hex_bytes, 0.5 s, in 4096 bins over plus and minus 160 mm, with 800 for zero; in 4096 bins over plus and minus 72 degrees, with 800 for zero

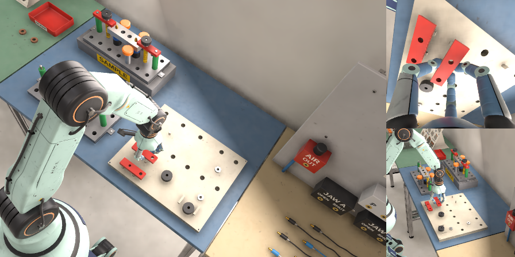R 8 1105 529, 0 100 0, 57 0 82, 23, tips 0 -29 147, 11 10 144, -13 9 144. Base. Camera 1149, 14 86 50, 99 -16 0

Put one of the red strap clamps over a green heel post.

B627F853A811807521F058008087F48107FC8037E37F4802800800800
